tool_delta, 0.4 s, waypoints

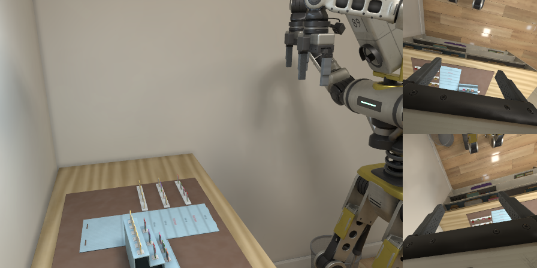R 342 147 1316, 0 100 0, 23 0 -97, 110. L 305 148 996, 0 100 0, 23 0 -97, 110. Base. Camera 605, -1 29 96, 100 2 0

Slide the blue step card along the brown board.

R499500500500500500500 L498500501500500500500 B608505554
